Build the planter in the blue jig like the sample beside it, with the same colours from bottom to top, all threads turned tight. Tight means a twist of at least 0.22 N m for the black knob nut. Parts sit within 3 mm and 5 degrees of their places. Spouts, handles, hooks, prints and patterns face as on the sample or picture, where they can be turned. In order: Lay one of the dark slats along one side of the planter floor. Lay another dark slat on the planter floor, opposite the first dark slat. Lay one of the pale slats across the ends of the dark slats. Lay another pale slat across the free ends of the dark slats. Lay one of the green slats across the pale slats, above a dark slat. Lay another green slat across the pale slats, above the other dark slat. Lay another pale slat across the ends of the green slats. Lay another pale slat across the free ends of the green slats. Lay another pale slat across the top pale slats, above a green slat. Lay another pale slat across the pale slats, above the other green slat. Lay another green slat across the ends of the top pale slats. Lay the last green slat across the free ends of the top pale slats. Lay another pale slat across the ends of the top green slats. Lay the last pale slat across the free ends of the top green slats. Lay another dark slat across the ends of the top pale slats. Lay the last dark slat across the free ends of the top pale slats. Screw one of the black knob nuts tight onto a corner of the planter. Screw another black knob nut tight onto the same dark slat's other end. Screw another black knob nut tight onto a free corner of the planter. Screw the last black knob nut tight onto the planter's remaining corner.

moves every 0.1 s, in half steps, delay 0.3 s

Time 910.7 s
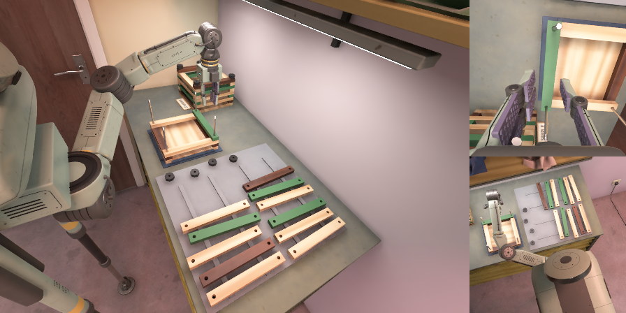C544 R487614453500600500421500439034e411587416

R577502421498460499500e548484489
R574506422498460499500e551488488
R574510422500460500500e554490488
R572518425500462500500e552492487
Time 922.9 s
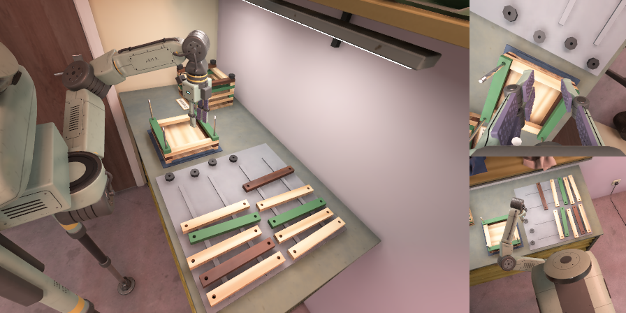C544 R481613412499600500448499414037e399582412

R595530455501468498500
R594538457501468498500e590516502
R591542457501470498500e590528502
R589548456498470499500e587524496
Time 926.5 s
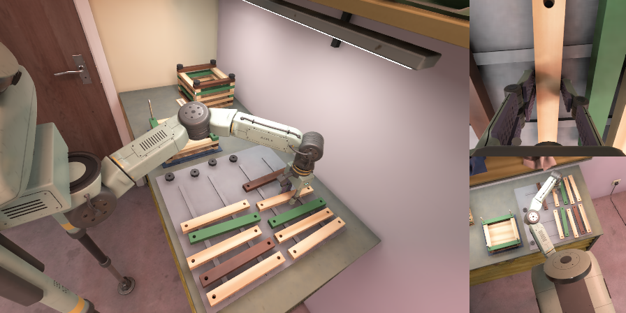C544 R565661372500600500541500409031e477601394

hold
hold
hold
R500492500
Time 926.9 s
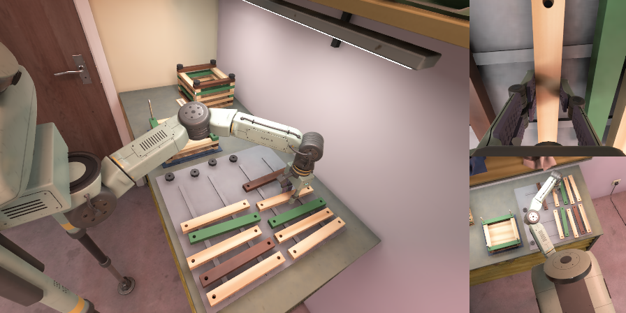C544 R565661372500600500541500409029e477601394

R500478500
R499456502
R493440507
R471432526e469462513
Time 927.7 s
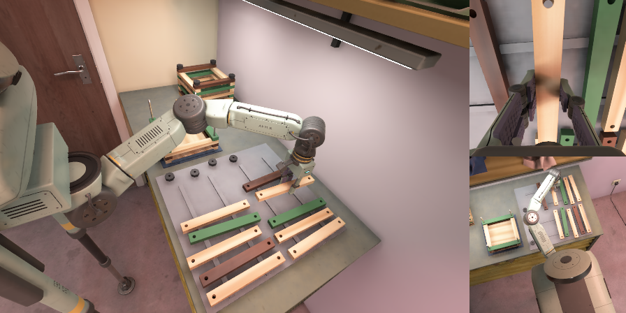C544 R559646377500600501541500409029e471593397

R423450564499498502500e431500543
R423450564e428494536
R425452565499498502500e427484526
R425452563e429480520
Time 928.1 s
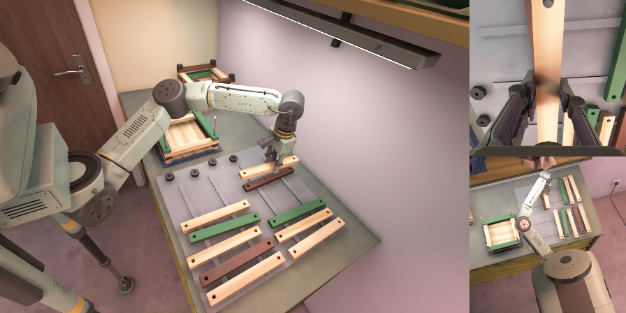C544 R542634391501600500542500409029e454589407

R423450564e431482517
R422452566502498501500e431484514
R422456566e431486509
R421462568499498502500e430490508
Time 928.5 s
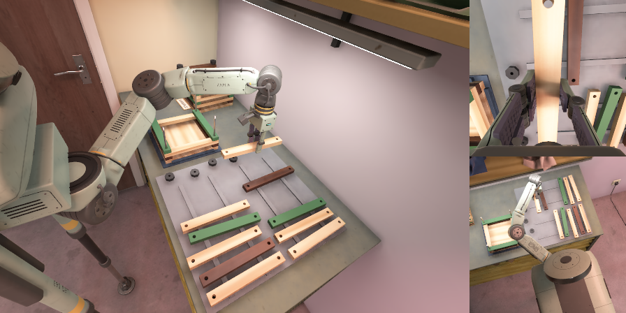C544 R526624405500600500543500410029e438585412

R420472569499498502500e432494508
R416482571e428500507
R416490571500498500500e431506507
R416498571e432510505
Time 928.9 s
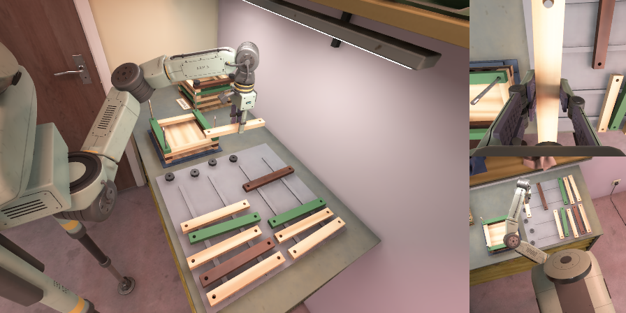C544 R509616419500600500544500410029e423583414

R417502570502498501500e436510503
R413504572e435502497
R413504572499498502500e440500493
R416504571499498502500e447506493
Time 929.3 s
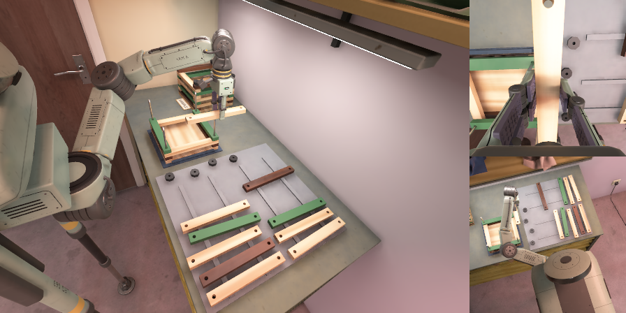C544 R491615435501600500546500411029e408585415

R416504571e453512495
R417504570502498501500e456512494
R415504570e460512495
R417504570e467510495
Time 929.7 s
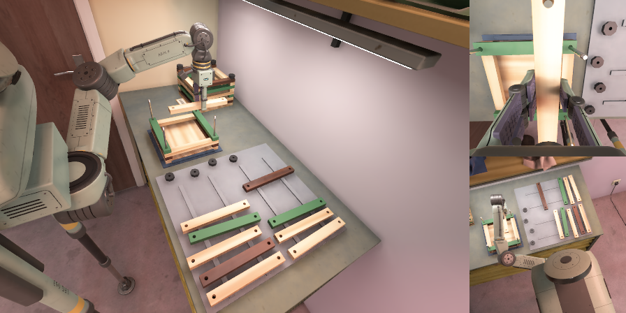C544 R472615450500600499546499411029e396586414

R418504568500498500500e473506494
R428504560
R444502547502498501500
R463502533
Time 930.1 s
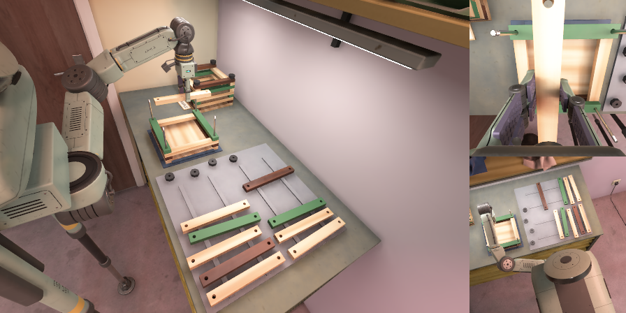C544 R454616465500600499548499412029e388588413

R478502519
R490500508
hold
hold
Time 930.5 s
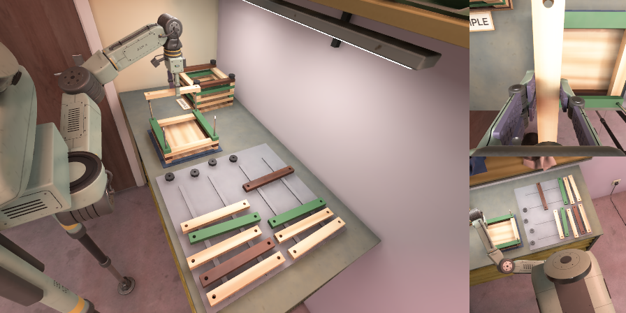C544 R445617473500600500548500412029e387590413

hold
hold
R500508500
R502516501
R502520501
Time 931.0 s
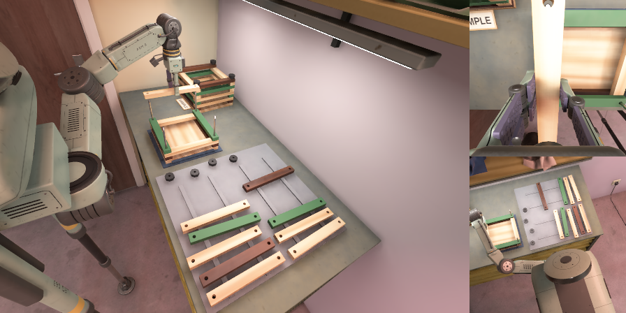C544 R445617473500600500548500412029e387590413

R500524500
R498540499e484516502
R499556502e480522501
R499572502e479532503
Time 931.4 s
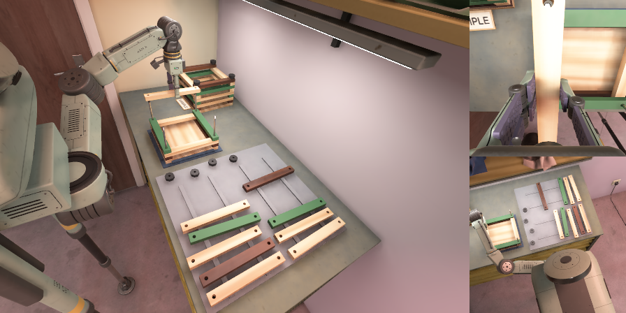C544 R445620474500600500548500412029e386592413

R500584500e479542506
R500574500e481538504
R498556499e486528503
R500538500e492520502
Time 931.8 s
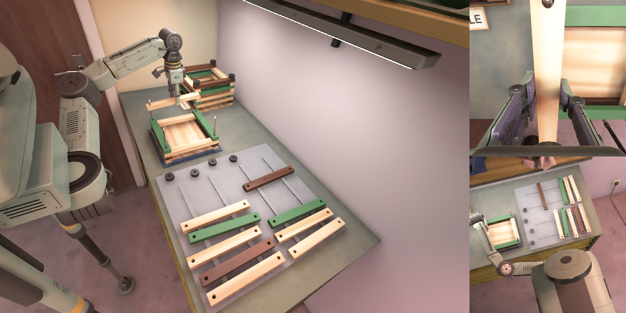C544 R445634474500600500548500412029e381599414

R500524500e496514502
R500514500e496508499
R500506500
hold
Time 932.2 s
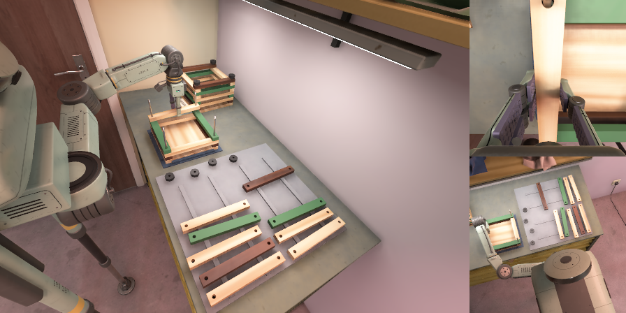C544 R445644474499600500548500412029e380603415

hold
R500500500501500498510
R500500500501500498509
hold
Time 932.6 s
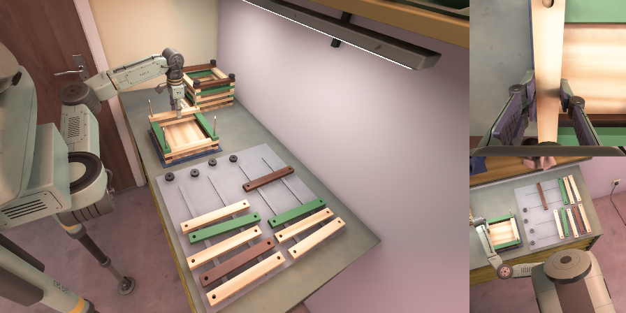C544 R445645473499600500548500413029e379604415

hold
R500496500
R500486500
R500468500
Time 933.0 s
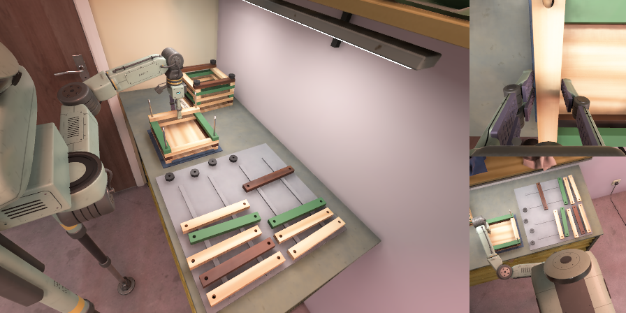C544 R445645473500600500548500413038e379604415

R500450500
R501428498e517464497
R502408497e523450494
R508400484e524446489
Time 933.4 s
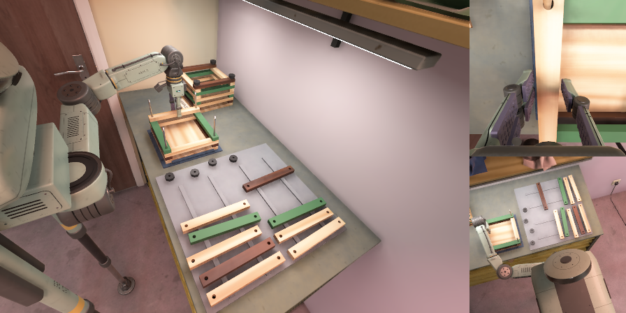C544 R445641473500600500548500413038e380601414

R517406463e518452488
R526426440e506460484
R536454418
R543478404
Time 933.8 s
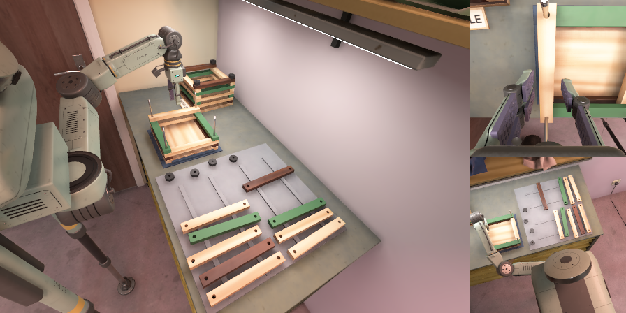C544 R446622471500600500549500413038e384591412

R545492400
R543500399
R544502397
R546502399
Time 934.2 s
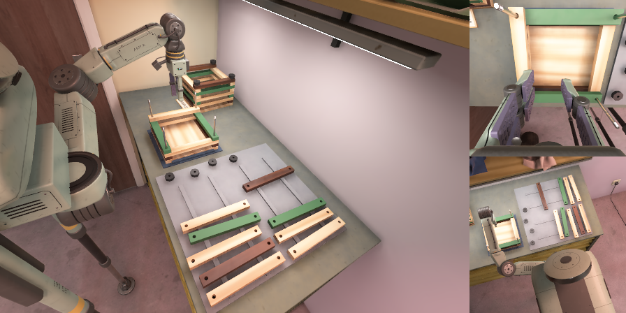C544 R454613453500600501548501412038e382587410

R545502400497502501500e516504508
R545502400e523506513
R545502400e525498509
R546504399498500499500e534498511
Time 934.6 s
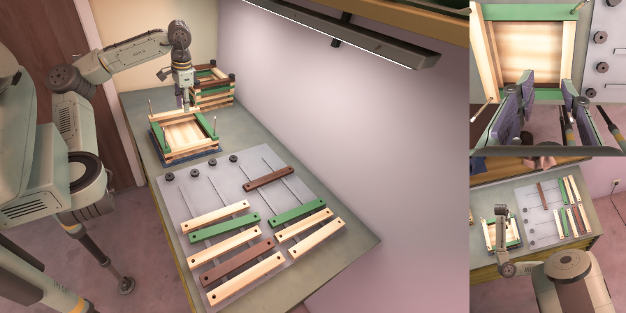C544 R463613432500600501548501412038e383586410

R545510400
R545516400
R544522402
R544528402e545480501
